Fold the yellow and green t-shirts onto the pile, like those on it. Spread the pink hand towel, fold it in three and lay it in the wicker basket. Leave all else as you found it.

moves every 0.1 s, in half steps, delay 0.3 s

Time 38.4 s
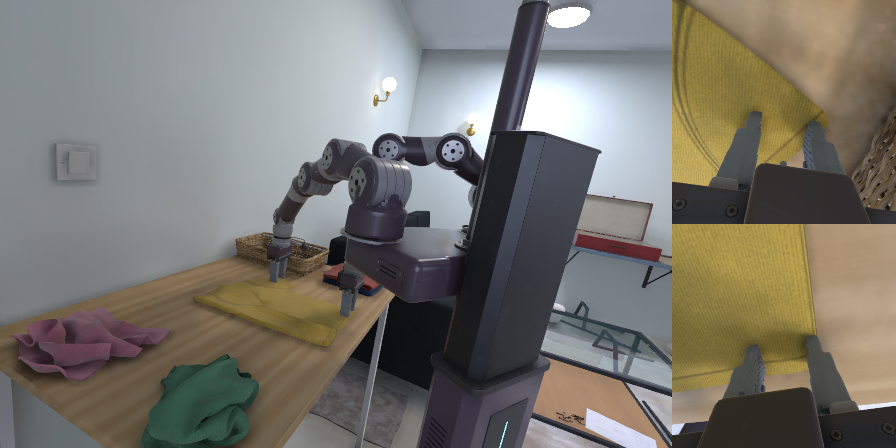C511 R528612486500600500535500594040e539486483 L463613531500600500535500594040e490513483

R502506500500500500495 L502504498500500500495
hold
R502506500500500500495 L502504498500500500495
R502506500500500500495 L502504498500500500495
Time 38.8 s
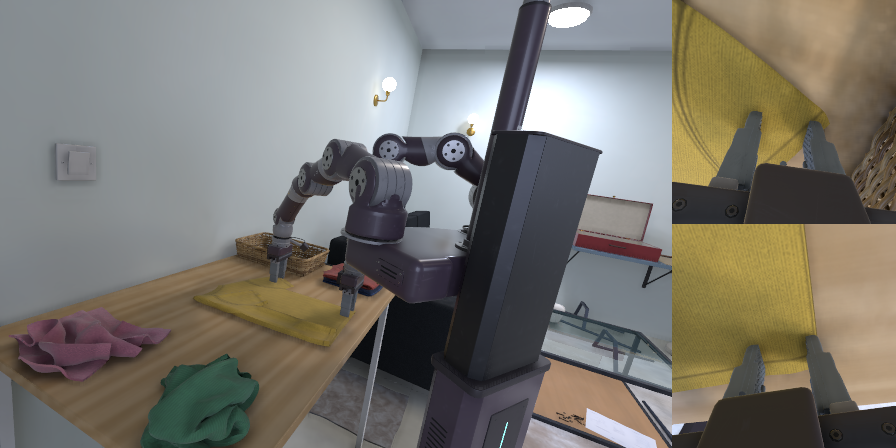C511 R528613486500600500535500594038e539486483 L463613531500600500535500594038e490513483

hold
R502506500500500500495 L502504498500500500495
hold
R502506500502500500495 L502504498498500500495
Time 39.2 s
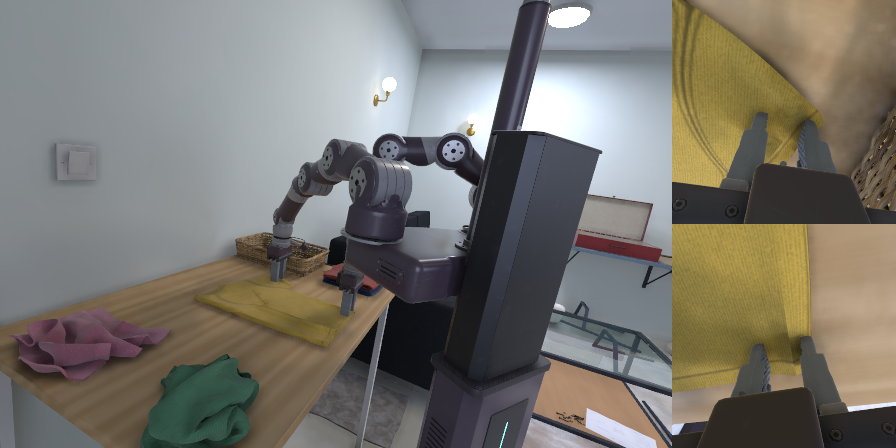C511 R528613486500600500535500594030e539486483 L463613531500600500535500594030e490513483

hold
R504506498500500502495 L502504496500500500495
hold
R504506498500500500495 L502504496500500500495
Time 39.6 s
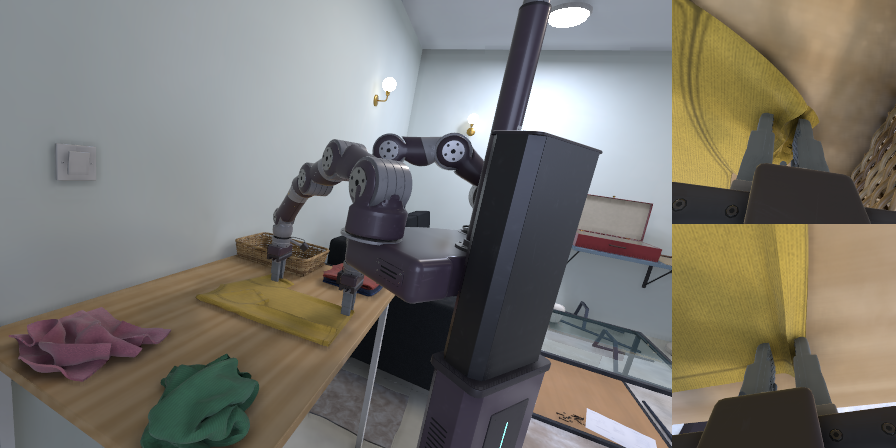C511 R528613486500600500535500594021e539486483 L463613531500600500535500594021e490514483

hold
R504506500500498500497 L502504496498500500497
hold
R504506498500500500497 L502504498500500500497
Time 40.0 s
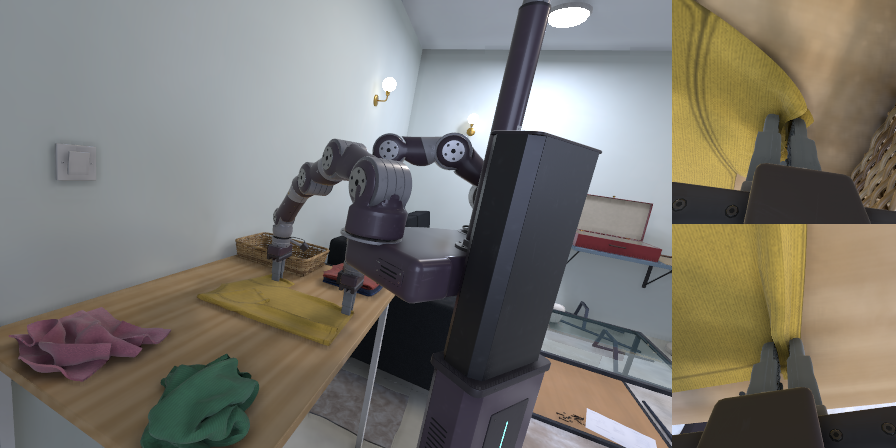C511 R528613486500600500536500593012e539486483 L463613531500600500535500594011e490513483

hold
hold
hold
R504506500500500500497
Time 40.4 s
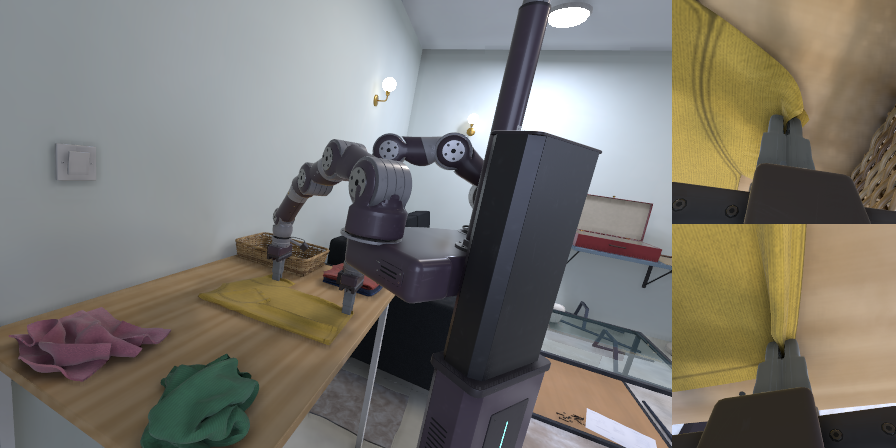C511 R528613486500600500535500594004e539486483 L463613531500600500535500594004e490513483

hold
hold
R504506498500500500504
hold
hold
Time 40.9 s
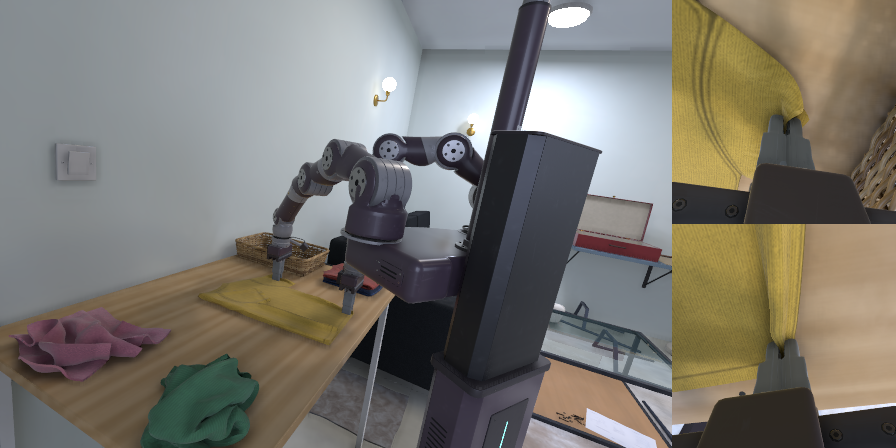C511 R528613486500600500535500594003e539486483 L463613531500600500535500594004e490513483

hold
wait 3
R502494498 L503474492
R502482498 L501446488502500500500
R500476494 L495432484504500498500
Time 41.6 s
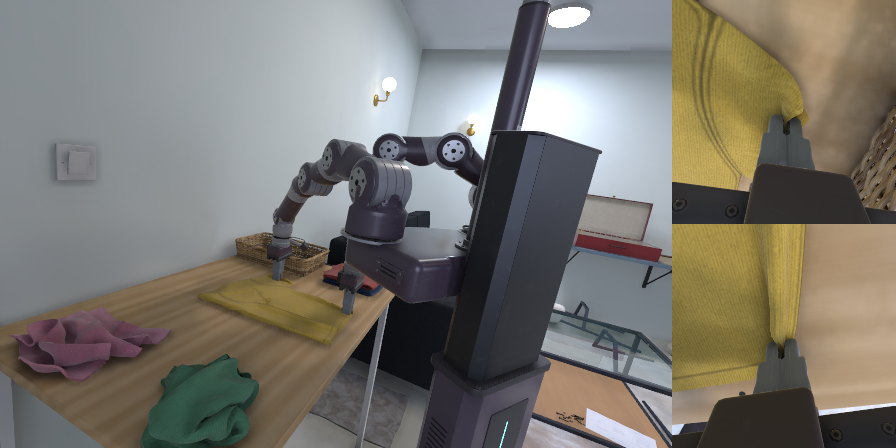C511 R528613486499600500535500594004e539486483 L463613531500600500535500594004e490513483

R503478492 L494438475504500498500
R499482490 L490444467504500498500
R499486490 L487448461504500498500
R497488490 L485454453504500496500
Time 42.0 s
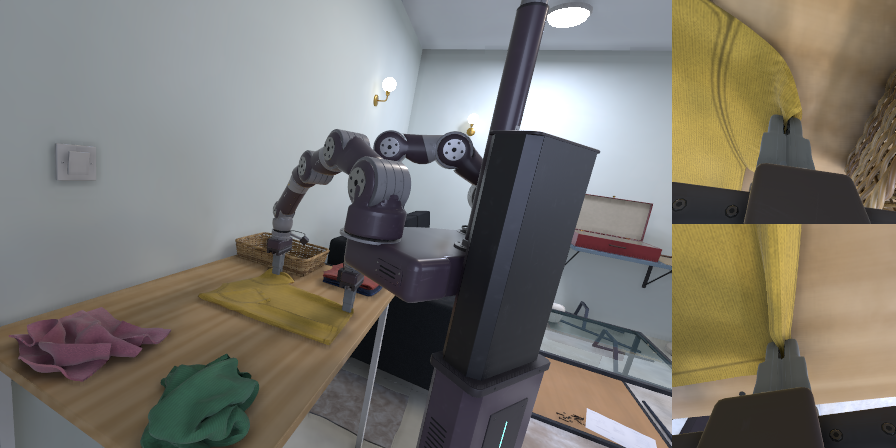C511 R528609486499600500535500594004e540483482 L462603529501600503535497594004e489500481

R497488488 L484460449
R497488486 L480466444502500498500
R497490484 L478472440504500498500
R497494484 L479478436504500498500
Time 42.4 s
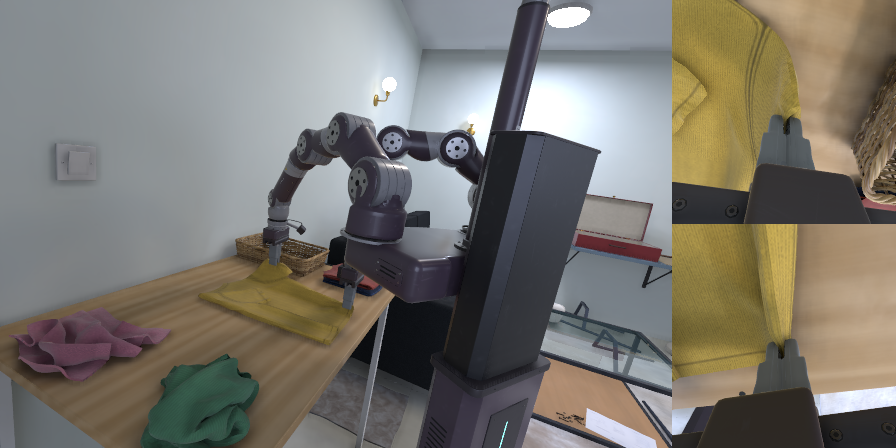C511 R527607484500600500535500594004e540480480 L459594521502600507535493594004e487487474

R497496484 L479486434502500498500
R495498484 L477494434502500498500
R495498484 L477500434504500498500
R497500484 L477506436
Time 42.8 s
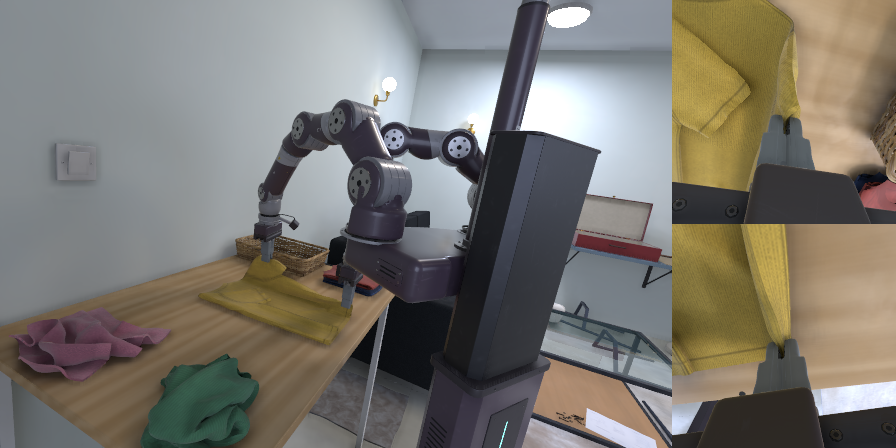C511 R526605481500600500535500594004e540479477 L454589508503599510535490593004e484480466

R497502484 L478514438504500500500
R497504486 L480522442504500498500
R497506486 L482526447504500498500
R497508488 L483532453504500498500
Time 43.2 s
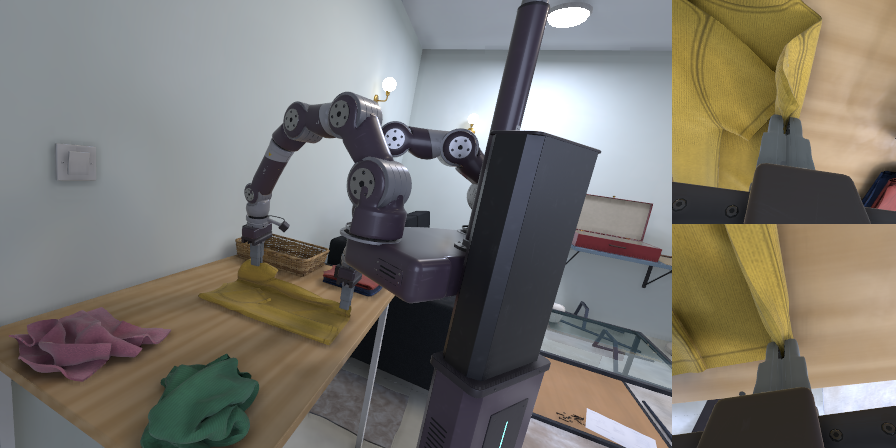C511 R525605477500600500535500594004e539479474 L449589495505599512535487593004e479478458

R499508490 L485536459
R499508492 L488542465504500500500
R500510494 L492544473504500500500
R500512494 L495548482504498498500
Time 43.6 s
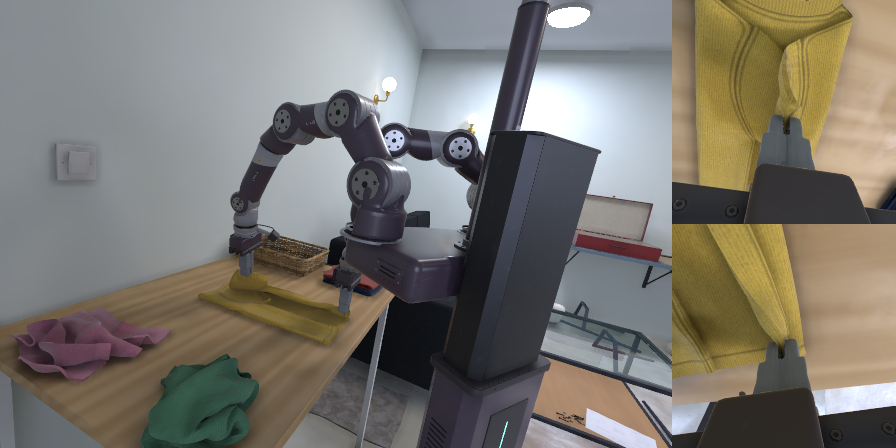C511 R524607475500600500535500594004e538481472 L445596484506599516535483592004e474482452

R502512496 L497544488504498500500
R502506498 L500528494504500500500
hold
hold
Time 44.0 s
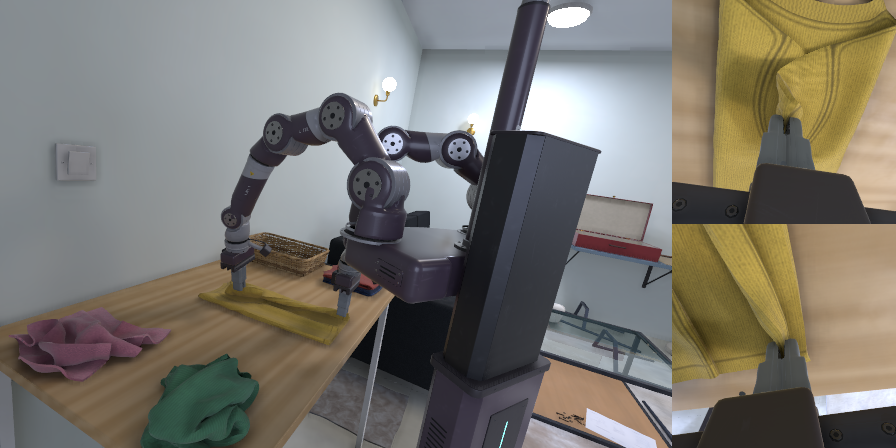C511 R523609474500600500535500594004e537484471 L443606479508598518534480592004e471491450

hold
hold
hold
R504494500496500500537 L502494502496500502536
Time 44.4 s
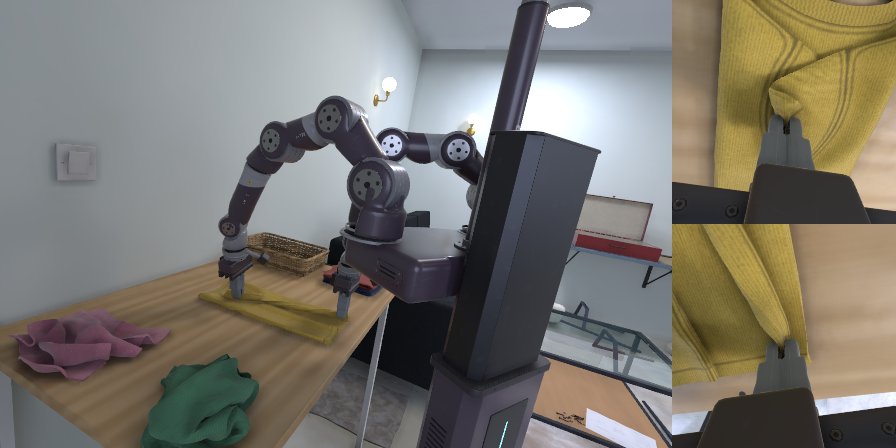C511 R523610473500600500535500594004e537484471 L443608479507598520534479592004e471492450

R504490500494500502500e513496513 L504490504492500503500
R502486502490500505500 L506490506488500505500
R502488500488500505500 L506490506485500507500
R502494498486500505500 L506496504481500507500
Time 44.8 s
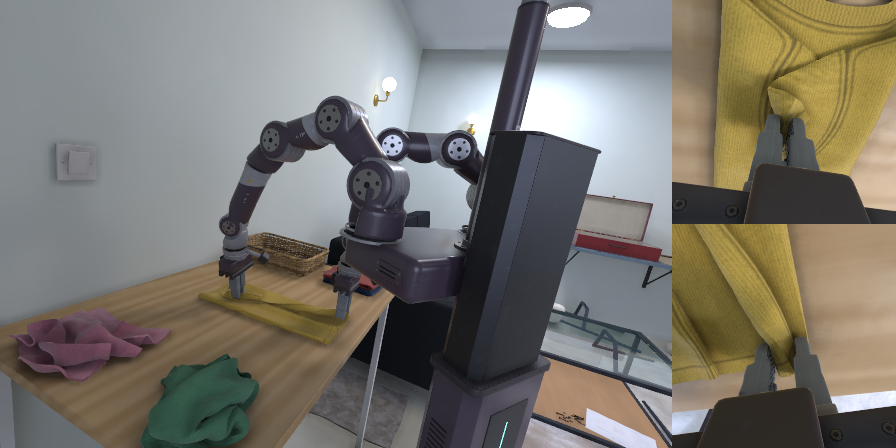C511 R523609473499600498535502594041e539483473 L443608479507598517535482592039e471491451

R500500494486500505500 L504502500481500507500
R497506488488500505500 L499510492481500507500
R493510479488500505500 L495512486483500509500
R492506471485500507500 L492508475483500507500
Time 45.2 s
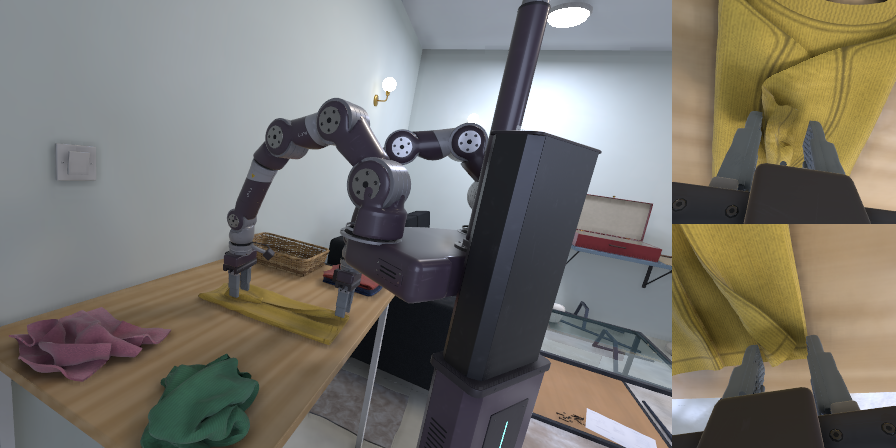C511 R523608473496599488535513593041e547484476 L444607480502600505535495593040e472490456

R490502467485500507500 L488498467485500507500
R488500465 L487494461487500507500
R489500463 L489496461488500505500
R489500461 L487498459492500503500
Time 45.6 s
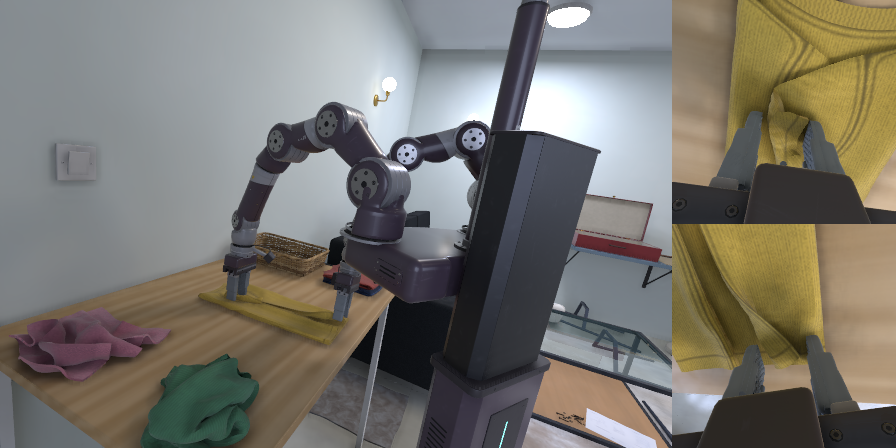C511 R521609469492598480535522591041e550487476 L442609476498600494535506593040e473492458

R489500463 L487500459
R488498465 L487500459
R490492467 L487494461
R499468488502500498500 L490470467504500498500
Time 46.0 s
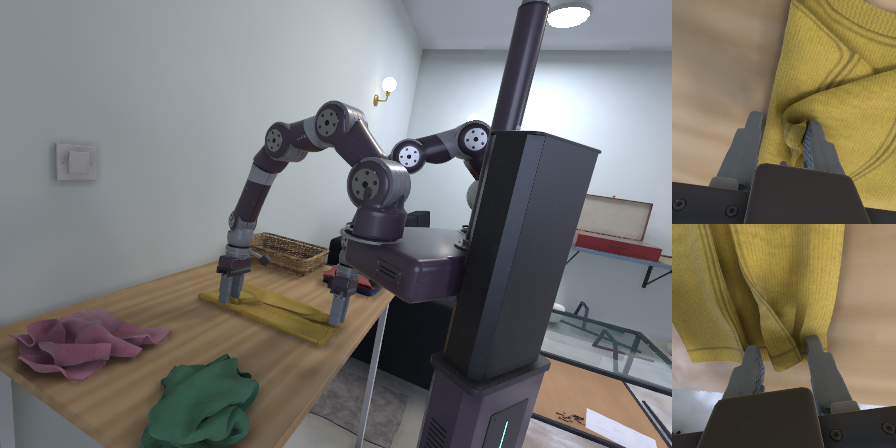C511 R518610460491597478534524591041e549489470 L439609467495599487535513593040e471491455

R507442515506500498500 L494442477510500497500
R520430550512500497500 L499418488517500493500
R529436570514500495500 L502414496519500493500
R522460554510500495500 L502440500512500495500
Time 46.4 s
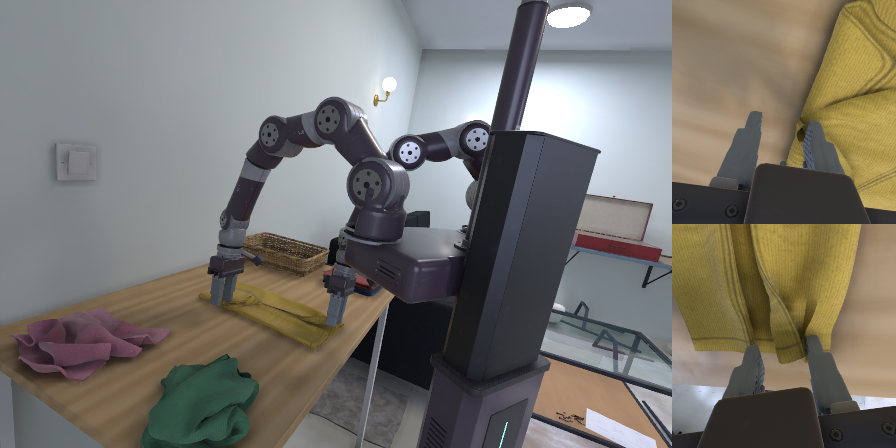C511 R517605457492597479535522591041e548487467 L436605461496599490535511593040e470489451

R512484523
hold
hold
hold
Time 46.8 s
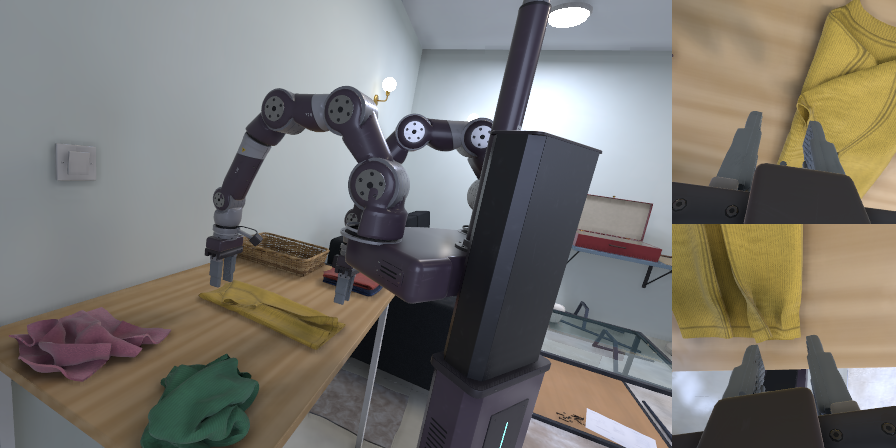C511 R521595468494599486535515592041e550474472 L436592460499600500535500594040e471475444

L504496500
L504496500
R504500498 L504496500
hold
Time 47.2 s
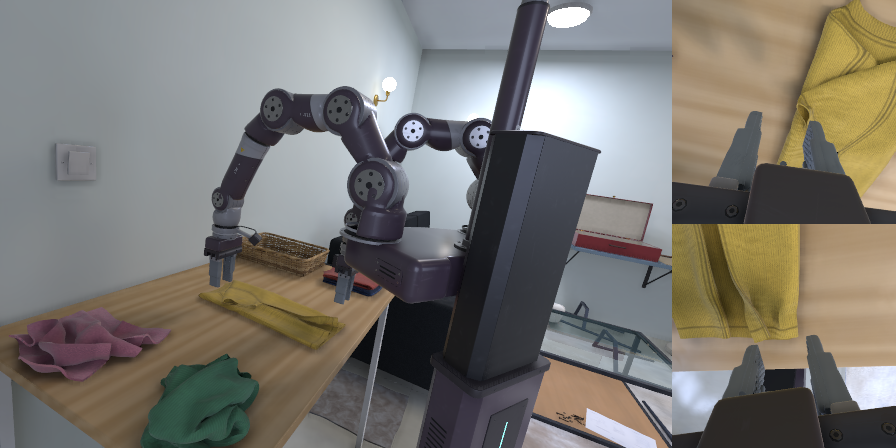C511 R521595468495599487535514593041e549473472 L436592460500600500535500594040e471475444

hold
hold
R509496511502494502495 L518496505502516500494
R515496521502488502500 L531496510504530500500
R518496525502484502500 L539494513504538500500
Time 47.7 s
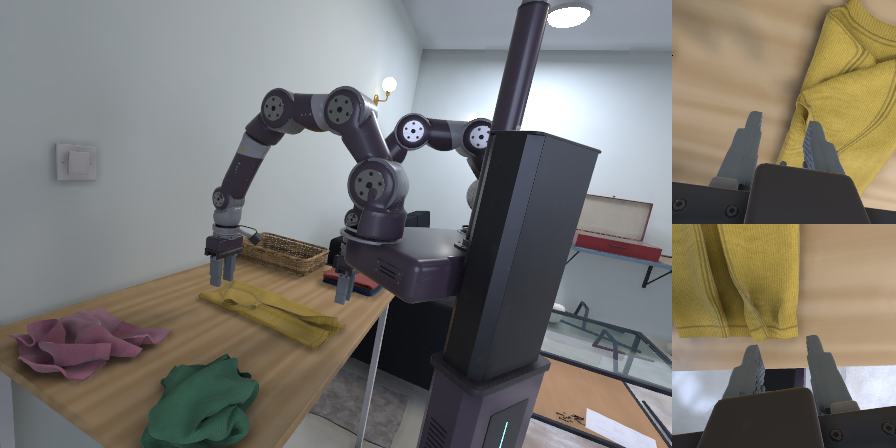C511 R521595468495599487535514593041e549473472 L436592460500600500535500594040e471475444

R518496525504484502500 L539496513502538500500
R516496527504484502500 L539496515502538500500
R516498525504484502500 L539496513502538500500
R516496525502486504500 L537494513504538500500
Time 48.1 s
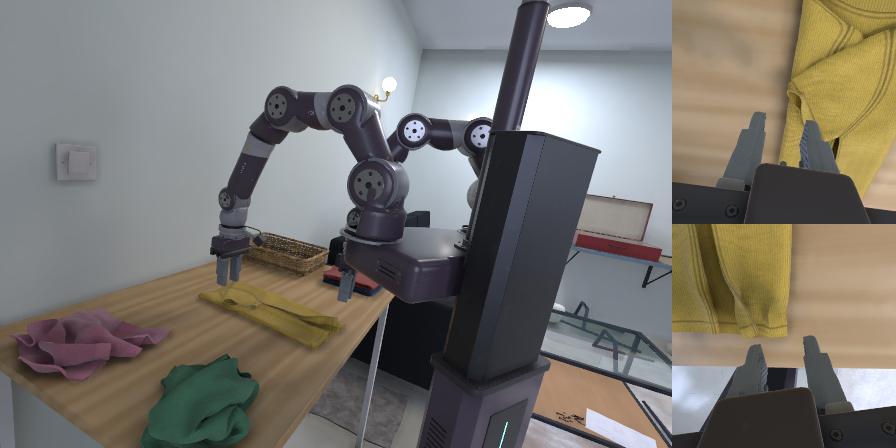C511 R524595472495599487527514595036e552472475 L442591462500600502554498584034e474473445

R516496525502486504500 L539496513504538500500
R518496525504484502500 L539496513504540500500
R518496525504484502500 L539496515502540500500
R516496525504486502500 L539496513502538500500
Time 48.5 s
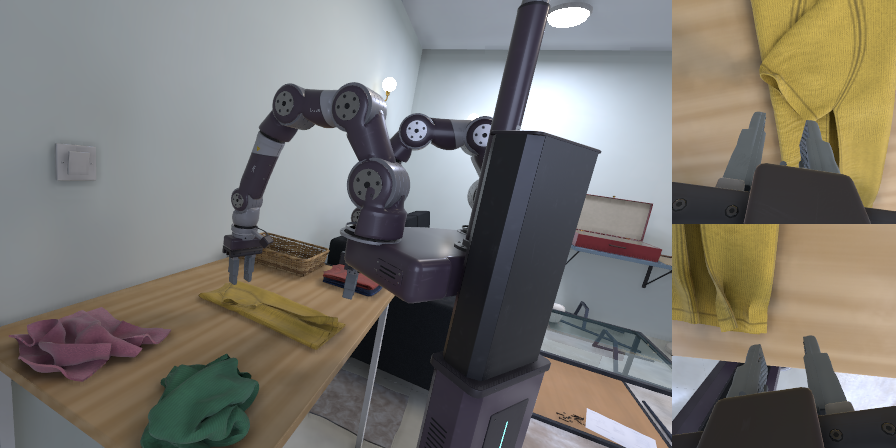C511 R526594477494599488516513598036e555472478 L449591465500600504575497566034e478471447

R516496527502486502500 L539496513504538500500
R516496525502484502500 L539496513504538498500
R518496525504484502500 L539494515504538500500
R516496525504486502500 L539496513502538500500
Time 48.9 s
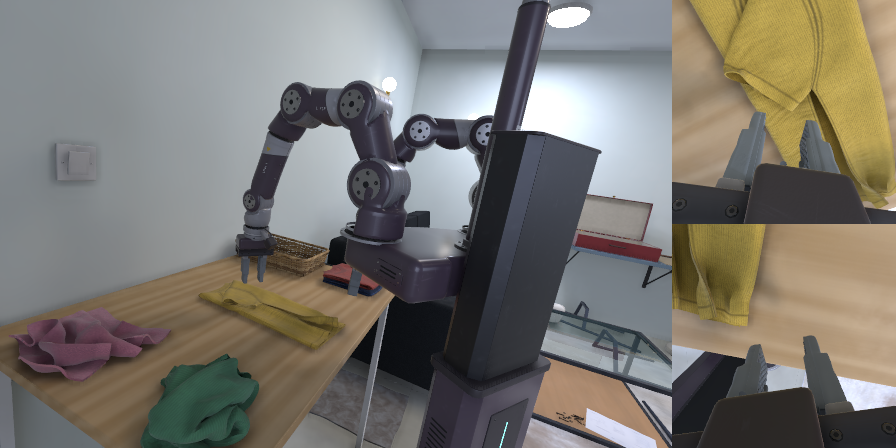C511 R529593482493599489506511599036e557471480 L456590468501600505589497545034e481470448

R516496525504486502500 L539496513502538500500
R516496525502484502500 L539496513504538498500
R518496525502484502500 L537494513504538500500
R518496525504486502500 L537494513504538500500
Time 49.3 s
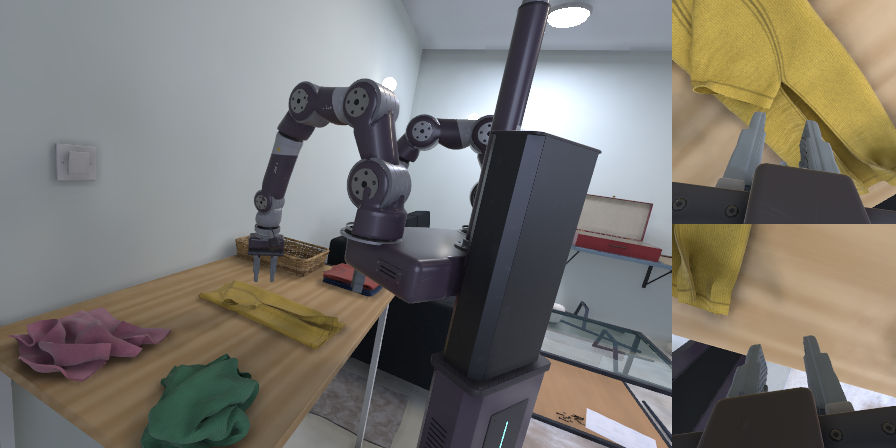C511 R532593488493599490493509599036e561471484 L465590471503600507599496516034e486468450

R516498525504486504500 L539496513502538500500
R516496525504484504500 L539496513502538500500
R516496525504484502500 L539496513504538500500
R516496525502486502500 L539496513504538498500
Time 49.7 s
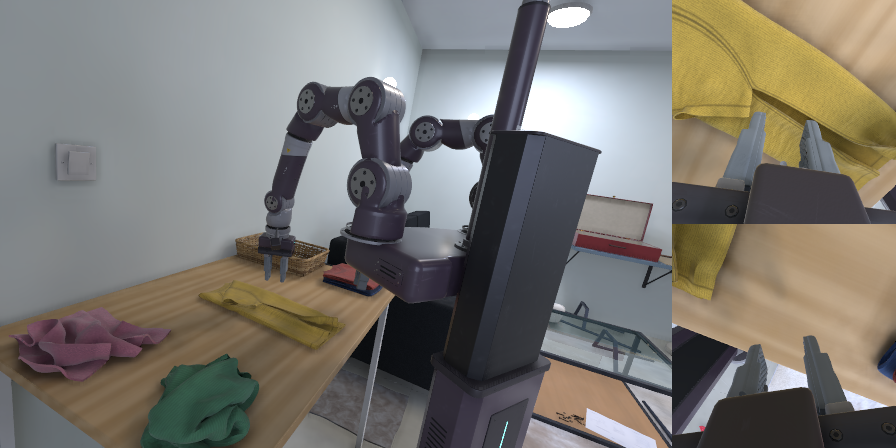C511 R536592494492599491482507598036e565471487 L472589475505600508599496488034e491468451

R516498525502486502500 L539496513504538498500
R516496525504486502500 L537496513502538500500
R516496525504484502500 L537496513504538500500
R516496525504484502500 L539496511504538500500
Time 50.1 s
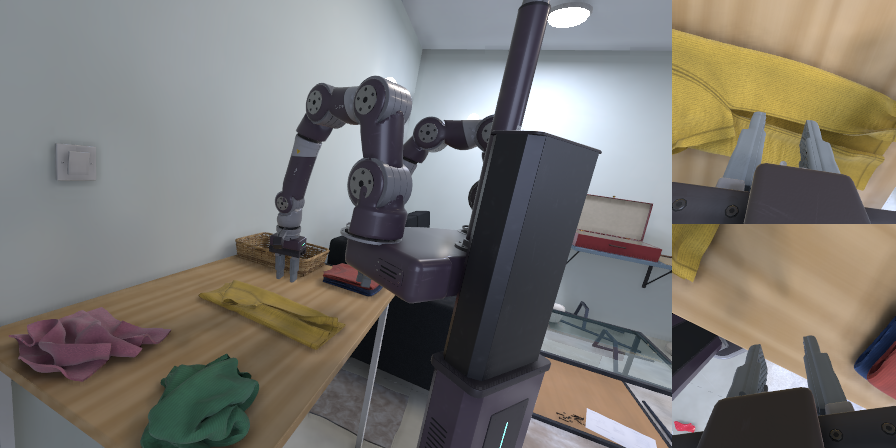C511 R538592499490599491471506596036e568471490 L480589477507599508592496461034e496468452

R516496525504486502500 L539494511504538500500
R516496523502486502500 L539496511502538500500
R514496525502484502500 L537496513502538500500
R514496525504484502500 L537496513504538498500
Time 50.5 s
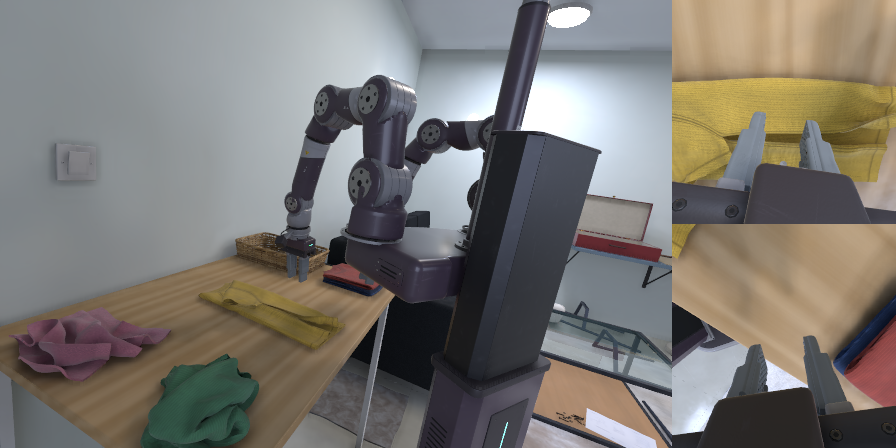C511 R541591505489599492461503592036e572471492 L488588480509599508578498437034e501467453

R514496523504486502500 L535496513504536498500
R511496515 L524496506502524500500
R506498504 L510498501
hold
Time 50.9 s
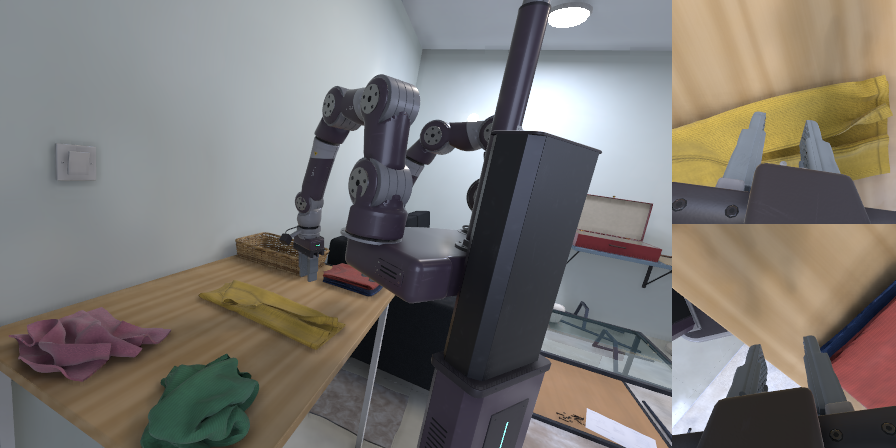C511 R544591509489599492452501588036e574471494 L494588483511599507560499420034e504468454

hold
hold
hold
R500498498 L500498498
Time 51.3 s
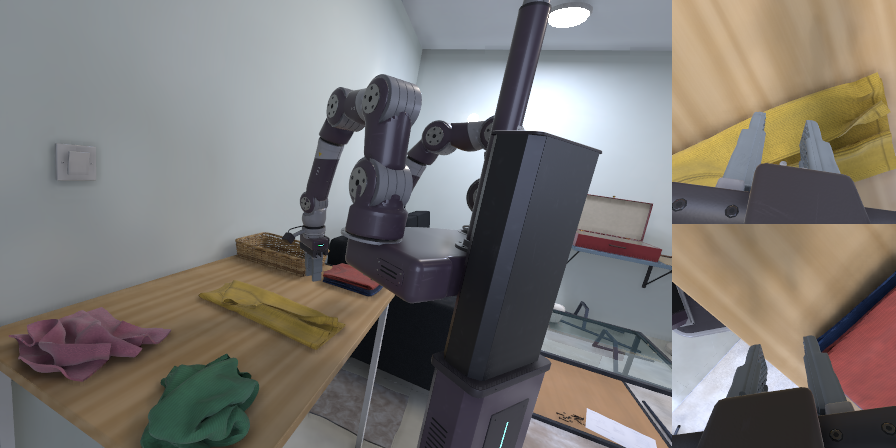C511 R545591511488599493449500586036e575471494 L497588484512599507551500414034e506468454

R498498498 L500500498
L500500498
hold
L500498498
hold
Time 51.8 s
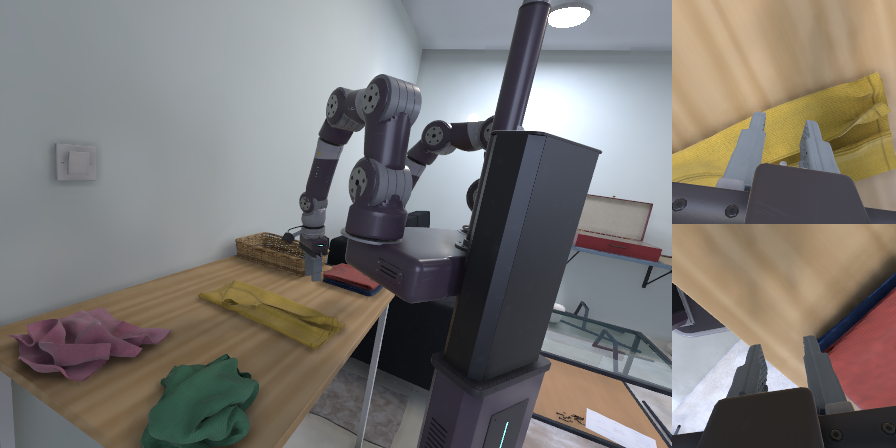C511 R545590511488599493449500586036e575471494 L497588484512599507551500414034e506468454

B499500503
B497499513
B494498526
B490497541
B487497553
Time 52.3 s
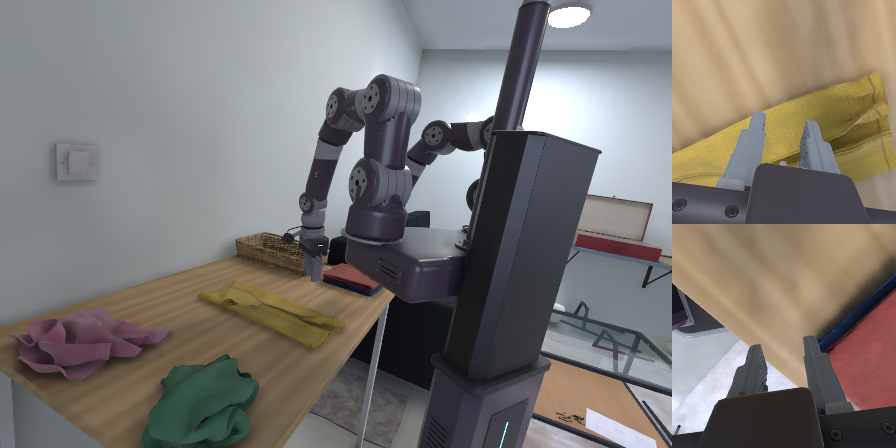C511 R544591511488599493448500586036e574471494 L497588483512599507552500415034e505468453

B485496563
B484495570
B482495576
B482495578
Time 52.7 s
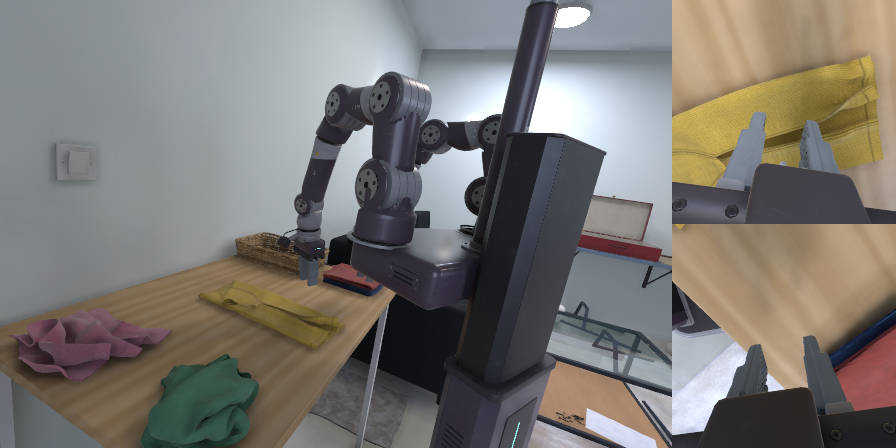C511 R538590503489599491438500579036e569471490 L494588470511599508562500422034e507468439

B482495577
B483495573
B485495566
B487496556
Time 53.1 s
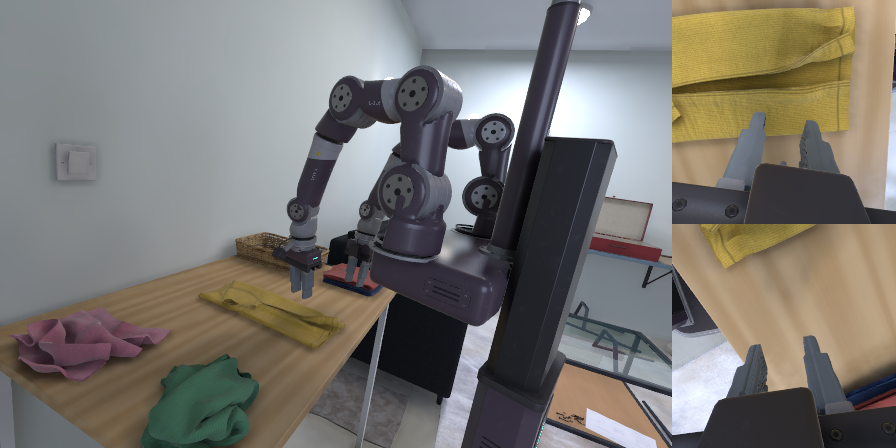C511 R528590488491599489422500563036e561471482 L492588446509599511578500437034e512468418

B489497545
B492498532
B496499518
hold
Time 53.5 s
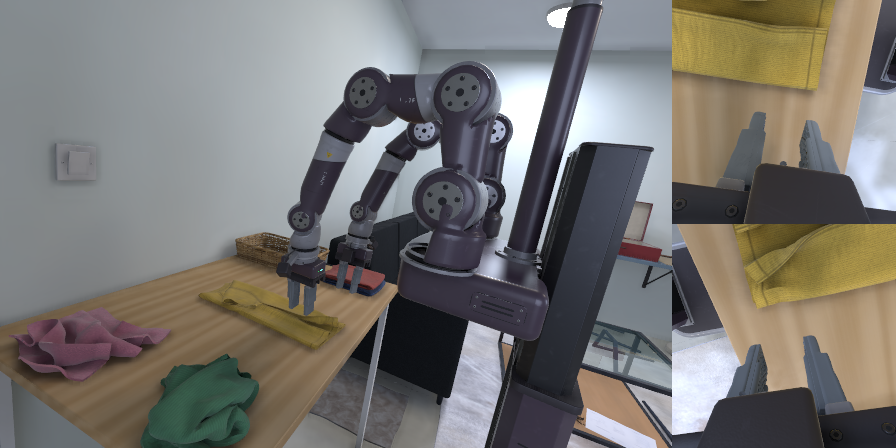C511 R523590475494599488412500548036e557471475 L495588427507599512588500452034e519468404

hold
hold
hold
hold
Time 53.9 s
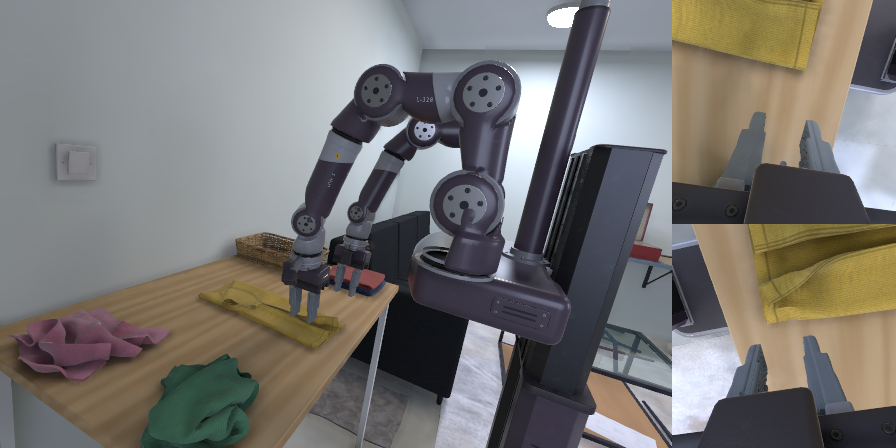C511 R522590471494599488410500544036e556471473 L497588422506599512590500456034e520468402

R494536500 L502502498
R484574501500502500500 L500508498500502500500
R482584497 L498512500
R485570491 L500512500
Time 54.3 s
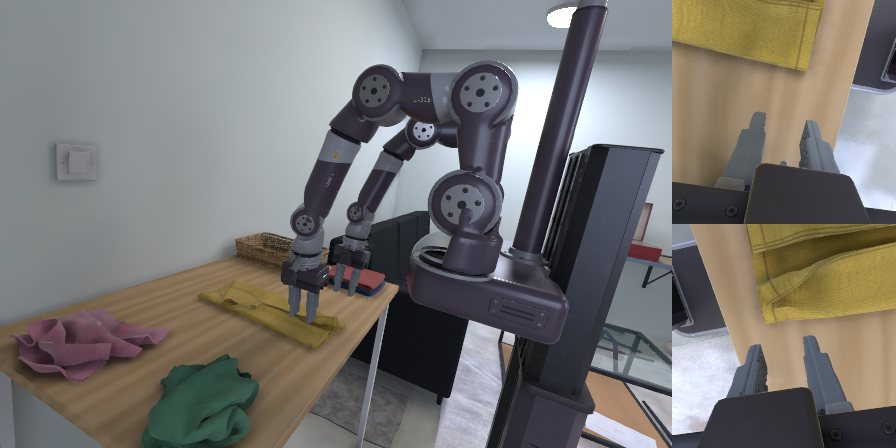C511 R521591471494599488410500544036e555474474 L497588422506599512590500456034e520468402

R487542479 L504510500
R488520467 L504510498
R487506459 L502510498
R483504455500500502500 L500510500
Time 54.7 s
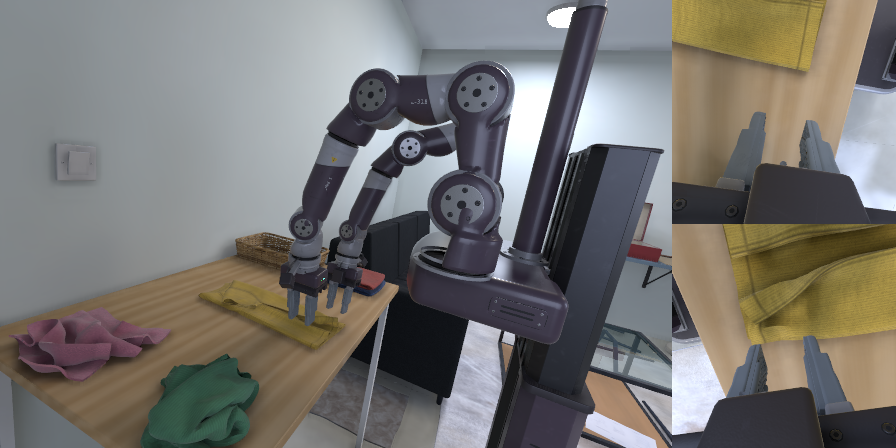C511 R518607470495599487411501545036e548487473 L496591422506599512590500456034e519470402

R481504453 L500510500
R483506453 L502510500
R485504453 L502510500
R485498455500500500497 L502510500
